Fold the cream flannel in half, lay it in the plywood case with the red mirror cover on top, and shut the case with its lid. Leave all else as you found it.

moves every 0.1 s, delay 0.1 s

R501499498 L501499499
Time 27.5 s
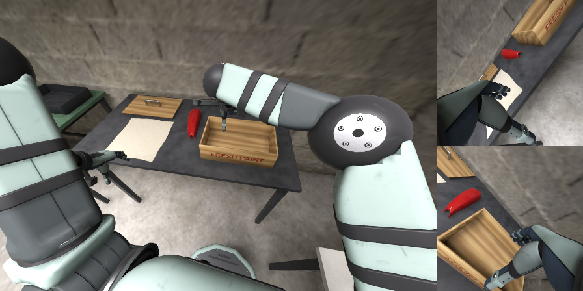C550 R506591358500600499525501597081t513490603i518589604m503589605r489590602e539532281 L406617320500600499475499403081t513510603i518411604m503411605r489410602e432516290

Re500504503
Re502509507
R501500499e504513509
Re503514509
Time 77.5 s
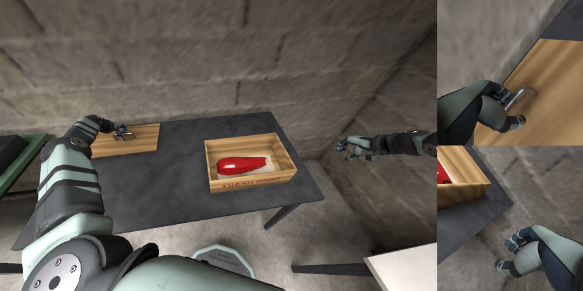C550 R623618338500600500484500599031t513518604i518561605m503560605r489561602e616549247 L367646391500600499516499401034t513484604i518437605m503437605r490437602e402575306

hold
Lt500496500i500504500m500505500r500505500
Lt500496500i500504500m500505500r500505500
Li500504500m500505500r500505500
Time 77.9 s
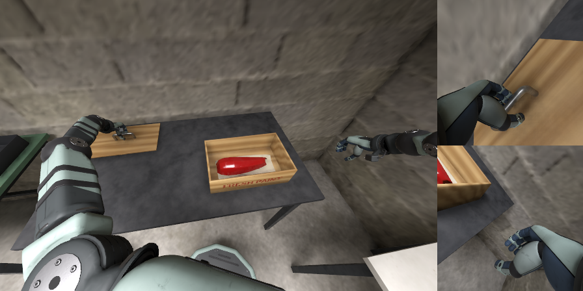C550 R623618338500600500484500599031t513518604i518561605m503560605r489561602e616549247 L367646391500600499516499401024t513479604i518442605m503443605r490443602e402575306

Lt500496500i500504500m500505500r500505500
Lt500496500i500504500m500505500r500505500
Lt500496500i500504500m500505500r500505500
Lt500496500i500504500m500505500r500505500
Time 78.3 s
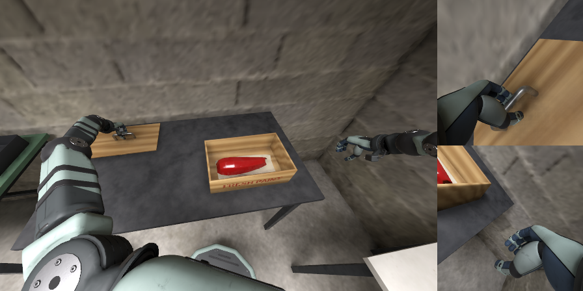C550 R623618338500600500484500599031t513518604i518561605m503560605r489561602e616549247 L367646391500600499516499401014t513474604i518447605m503449605r490449602e402575306

Lt500496500i500504500m500505500r500505500
Lt500496500i500504500m500505500r500505500
Lt500496500i500504500m500505500r500505500
Lt499496500i500505500m500504500r500504500
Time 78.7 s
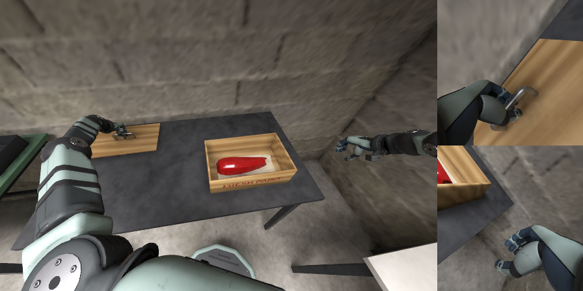C550 R623618338500600500484500599031t513518604i518561605m503560605r489561602e616549247 L367646391500600499516499401004t513470604i518452605m503455605r490455602e402575306

Lt499495500i500505500r500501500
Lt500495500i500503500r500500499
Lt500498499i500502499m500501499r500502499
Lt501490496i499507497m500503498
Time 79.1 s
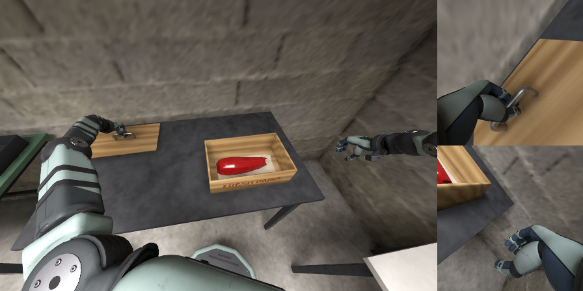C550 R623618338500600500484500599031t513518604i518561605m503560605r489561602e616549247 L367646391500600499516499401000t512466605i518453606m503458606r489456602e402575306

L501495497t502483492i499511495m501505497r500503499
L501483494t502482491i499512494m501506497r501504498
L502470492i499512495
L507461490
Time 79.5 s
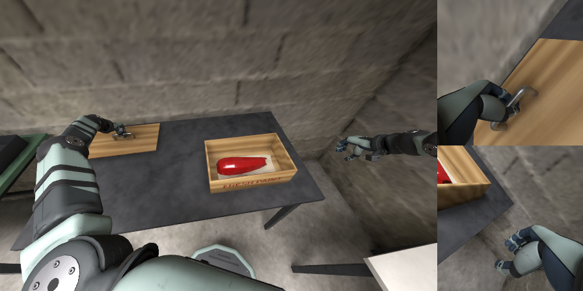C550 R623618337500600500484500599031t513518604i518561605m503560605r489561602e616549246 L368643389500600499516499401000t513463603i518456604m504460604r489457602e400568302

L515459488i498510496
L529465486e489469481
L541472486r500502499
L547477486t502484493i499511495
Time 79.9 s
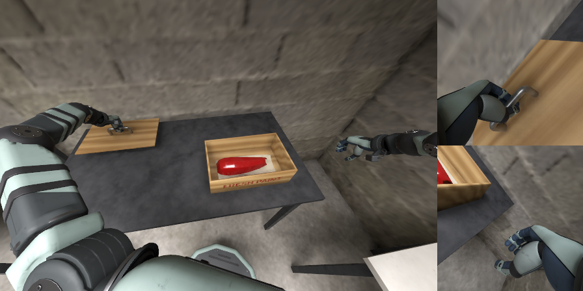C550 R623618338500600500484500599031t513518604i518561605m503560605r489561602e616550247 L377629385500600499516499401000t513463603i517456605m504461604r490458601e394555294

L549479486
L550480486
L550480486499500500500
L550480486t501483492
